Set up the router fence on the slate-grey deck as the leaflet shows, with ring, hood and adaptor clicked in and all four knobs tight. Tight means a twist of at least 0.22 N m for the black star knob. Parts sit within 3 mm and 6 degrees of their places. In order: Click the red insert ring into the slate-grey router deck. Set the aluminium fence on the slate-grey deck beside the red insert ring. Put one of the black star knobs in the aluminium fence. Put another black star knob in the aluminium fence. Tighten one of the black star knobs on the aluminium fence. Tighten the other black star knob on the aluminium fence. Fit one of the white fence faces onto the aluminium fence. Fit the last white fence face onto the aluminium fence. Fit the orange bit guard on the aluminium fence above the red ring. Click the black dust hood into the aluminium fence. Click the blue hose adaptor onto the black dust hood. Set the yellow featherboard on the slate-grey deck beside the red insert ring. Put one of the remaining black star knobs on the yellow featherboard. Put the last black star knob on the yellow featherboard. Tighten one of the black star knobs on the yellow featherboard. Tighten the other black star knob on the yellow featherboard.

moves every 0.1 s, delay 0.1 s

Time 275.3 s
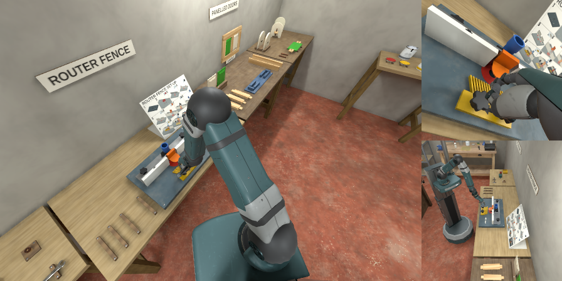C551 R469703357510599487441516579000t533578595i529609622m505540564e501562321

hold
hold
R498508495500499500500
R496515490500498500500
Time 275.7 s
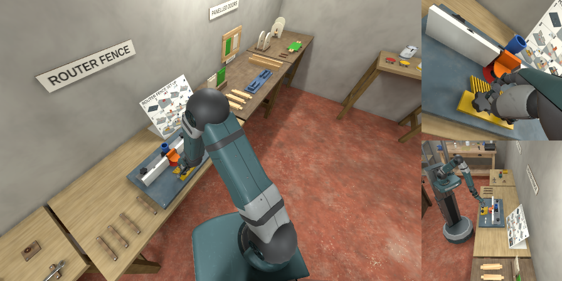C551 R469703357509599487441516579000t533578595i529610622m505540564e501563321

R497519491
R501518497
R507512505500502500500
R512505511500504500500
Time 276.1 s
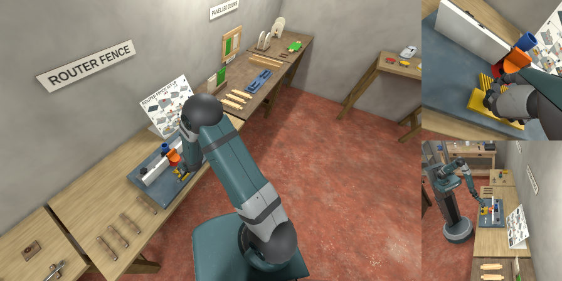C551 R468710354510599487440516578000t533578595i529610622m505540564e497568324

R517501509500505500500
R520500504500505500500i499499500
R521500496500504500500
R520500489500503500500
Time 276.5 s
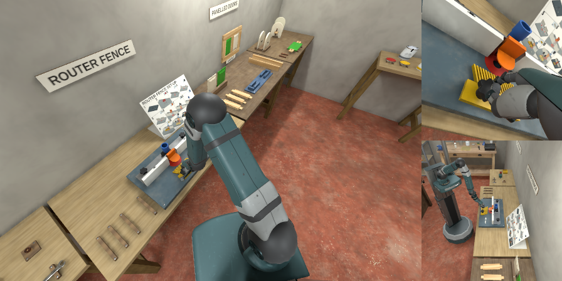C551 R474711357509599487444516581000t533578595i530613620m505540564e500569326

R515500484500501500500i499494502
R508500480500499500500
R499500479500496500500i502494502
R491500481500495499500i502495502
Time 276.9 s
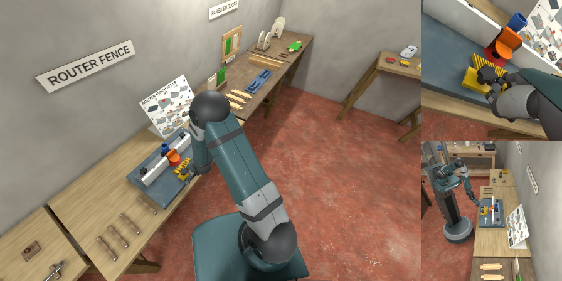C551 R480711352508599487446516583000t533578595i525612620m505540564e501568326

R483500488500494500500i503496501
R477500495500494500500i504499500
R477500505
R480500513i504504499
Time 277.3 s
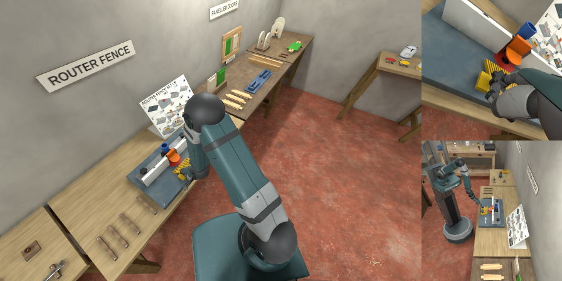C551 R475711347509599487441515579000t533578595i526600624m505540564e498568324

R487500517i502508498
R495500518500501500500i501510498
R504500517500503500500i500509498
R511500516500505500500i498509497
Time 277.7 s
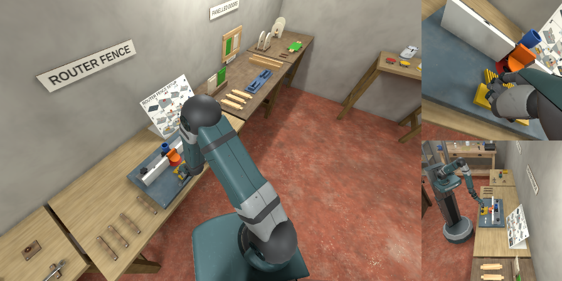C551 R470711352509599488439516578000t533578595i534604623m505540564e497569324

R516500512500505500500i496506498
R520500506500505500500i494502500
R520500499500504500500i495500501
R517500492500503500500i494497502
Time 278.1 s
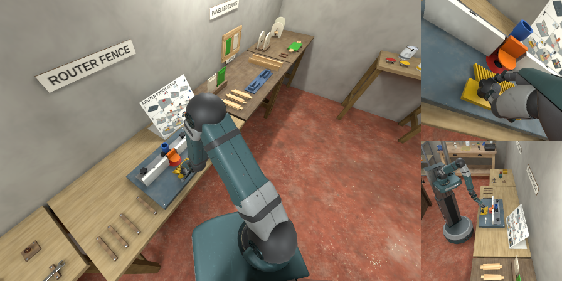C551 R474712356509599487444516581000t533578595i533618618m505540564e500569326

R513500486i495494503
R509500482500499500500i497492503
R501500480500497499500i499491504
R493500481499495499500
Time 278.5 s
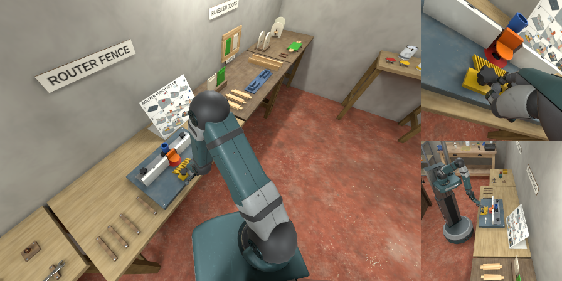C551 R479712352508599487446515583000t533578595i524617618m505540564e501568326

R484500487500494500500i504494503
R478500495500494500500i506497501
R476501504i506500500
R478501512500497500500i506505498
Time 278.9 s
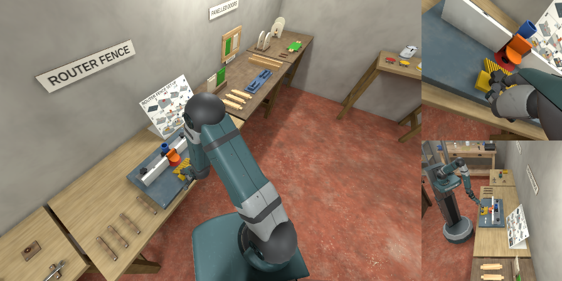C551 R476712348509599487441516579000t533578595i523601625m505540564e498568325

R484501516500499500500i506510497
R492501518500501500500i503513496
R499500513499502500500i502511496
Ri500508497
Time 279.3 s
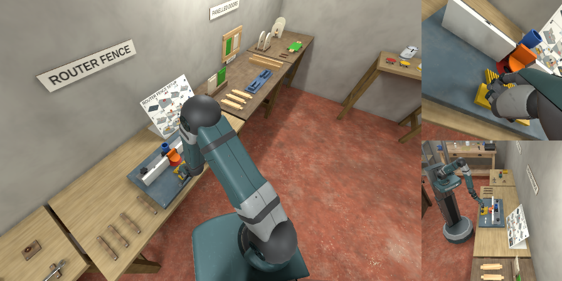C551 R470712352509599488439515578000t533578595i533603623m505540564e497569324

Ri499507498
Ri497505499
hold
Ri496501500
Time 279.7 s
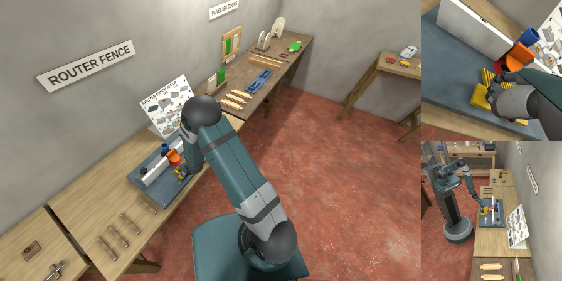C551 R470712353509599487440516578000t533578595i533614620m505540564e497569324

Ri496500500
R501500501i495500500
Ri495499501
R502500501i495497501
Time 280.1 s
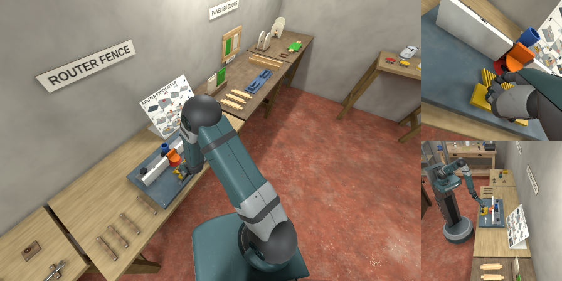C551 R470712353510599487440516578000t533578595i531615619m505540564e497569324

hold
Ri497496502
Ri497495502
R506500504500502500500i497494502
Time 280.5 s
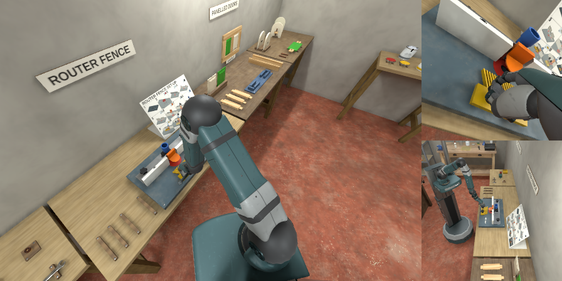C551 R470712353510599487440516578000t533578595i529615619m505540564e497569324

R510500509500503500500i497493503
R515500510500504500500i497492503
R519500506500505500500i497492503
R520500499500505500500i498490503
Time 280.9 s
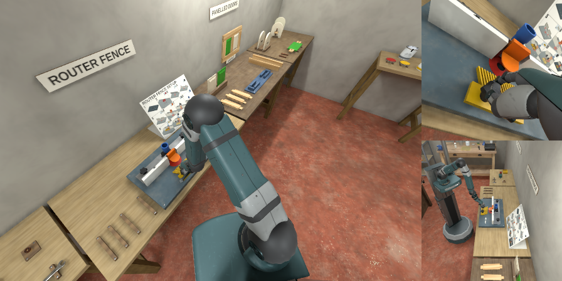C551 R472712356509599487442516580000t533578595i528614620m505540564e499569326

R518500493
R514501487i500491503
R510501482i500492503
R503501480500498500500i501493502
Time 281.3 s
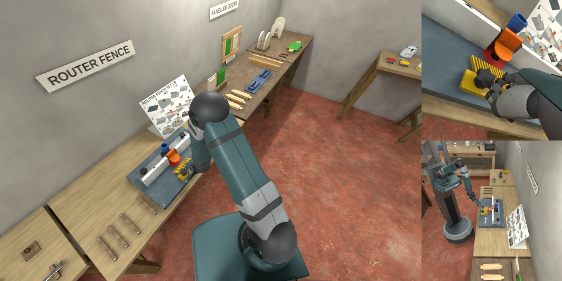C551 R478712355508599487446515583000t533578595i525608621m505540564e501569327

R495500482500496500500i502496501
R487500488500495499500i503503500
R483500494500495499500i503507498
R480500503500496500500i503509497
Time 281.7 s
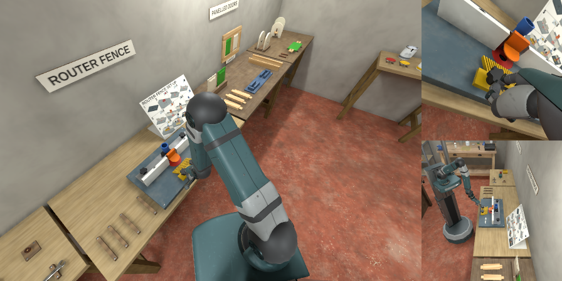C551 R478712348509599487443516580000t533578595i526601624m505540564e499568325

R479501511i503510497
R484501516i501511496
R492501519i500512496
R502500519500503500500i499508497
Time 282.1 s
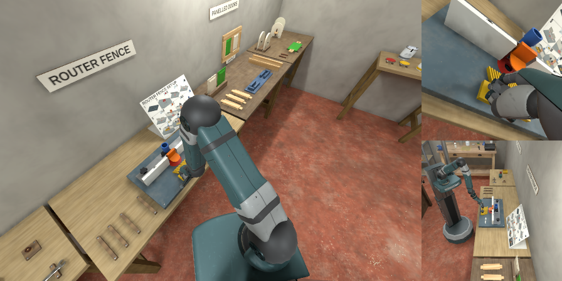C551 R471712350509599488439516578000t533578595i532605623m505540564e497569324

R510499517500505500500i498506498
R515500512500505500500i497503499
R518500508500505500500i496501500
R519500502500505500500i495500500
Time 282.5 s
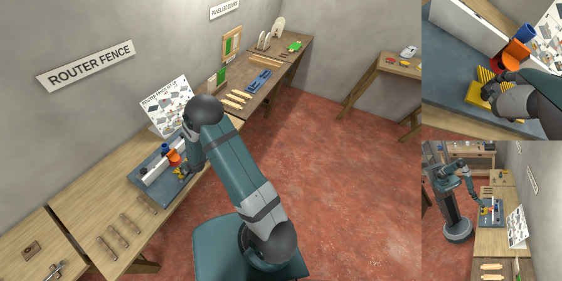C551 R472712356509599487442516580000t533578595i533617618m505540564e499570326

R518500495i495496502
R514500488i496494503
R510500484i498492504
R504500482500498500500i500491504
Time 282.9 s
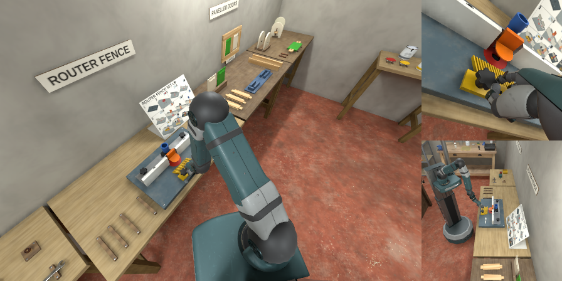C551 R478712354508599487446515583000t533578595i526618618m505540564e501569327

R497500481500496500500i503493503
R488501486500495499500i505494502
R480501493499494499500i506497501
R477501502500495500500i505501500
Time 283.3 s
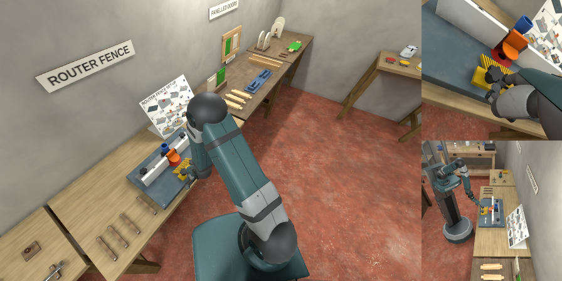C551 R478712348509599487443515581000t533578595i524606623m505540564e499568326

R477501510500497500500i504502499
R482501515i503506498
R490501519499501500500i501510497
R501501519500503500500i501511497
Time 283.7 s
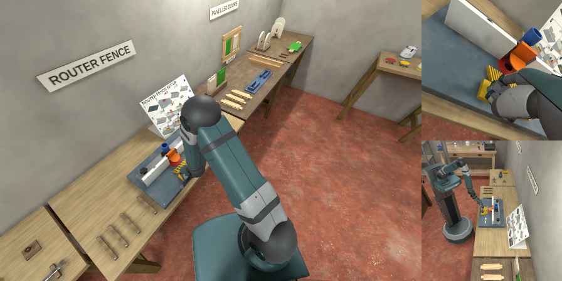C551 R471712350510599488439516578000t533578595i531597625m505540564e496569324

R509500518500504500500i498511497
R510500513500504500500i496508497
Ri494503499
Ri495501500
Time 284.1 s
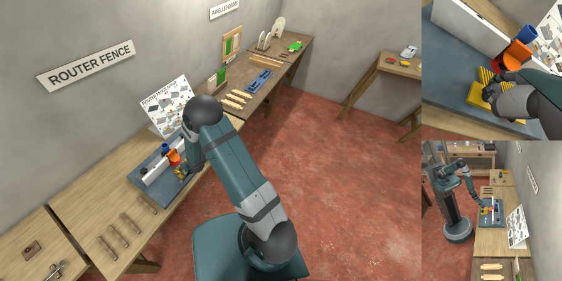C551 R471713355509599487441516579000t533578595i534614619m505540564e498570326

Ri494498501
Ri494496502
R502500500i495495503
R502500498500500500500i496494503
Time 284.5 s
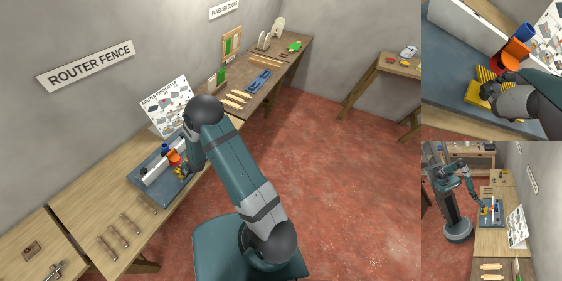C551 R472713356509599487442516580000t533578595i529616619m505540564e498570326

R502500496i498495502
R506500496500501500500i499493503
R510501497499502500500i499493503
R512501496i500492503
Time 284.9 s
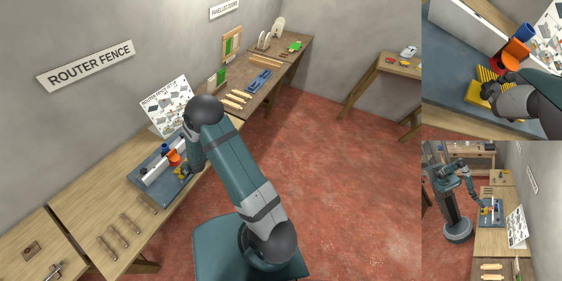C551 R472712355509599487442515580000t533578595i527618618m505540564e499570326

R510501494i500490504
R508501492500500500500i500488505
R507501492500500500500i502486506
R505500492i503485506
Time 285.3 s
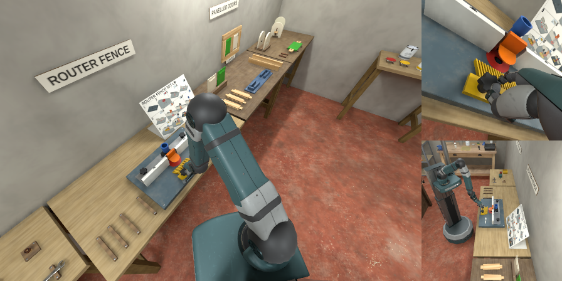C551 R476713355508599487444515582000t533578595i524619617m505540564e500570326

R503500493i505484506
R502501493i505483507
R502501492i505482507
R502501492499499499500i505482507
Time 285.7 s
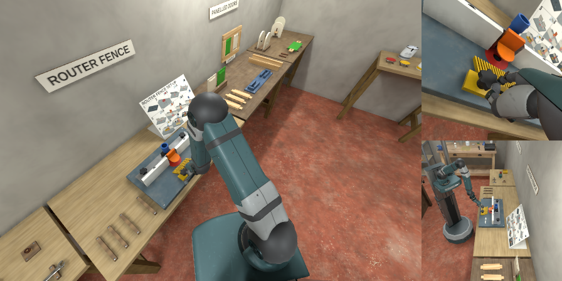C551 R478713354508599487445515582000t533578595i524617618m505540564e501569327

R502501492i506479507
R500501492i506479506
Ri505479506
Ri505479506
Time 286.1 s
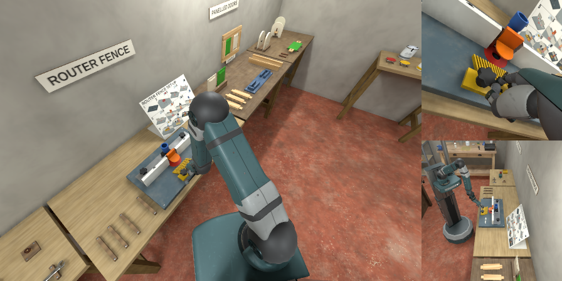C551 R479713354508599487446515583000t533578595i526613620m505540564e501569327

Ri505479506
Ri505479505
Ri506480505
hold
